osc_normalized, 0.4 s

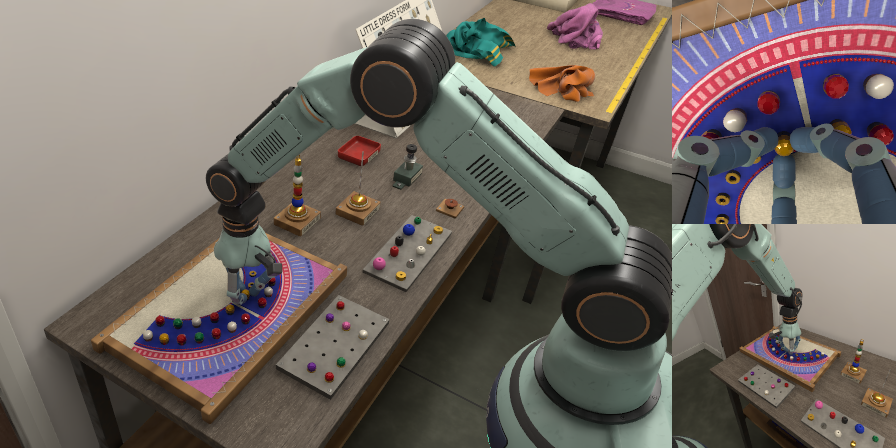R 516 -150 845, -1 0 -100, 91 41 -1, 12, tips 0 -14 145, 12 7 145, -12 7 145. Base. Camera 244 612 1646, 11 -77 -62, -98 -18 5

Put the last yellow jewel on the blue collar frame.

[0.000, 0.000, 0.000, 0.000, 0.000, 0.000, 0.75, 0.000, -0.032, 0.006, 0.047, 0.016, 0.014, -0.047, 0.017, 0.014, 0.000, 0.000, 0.000]
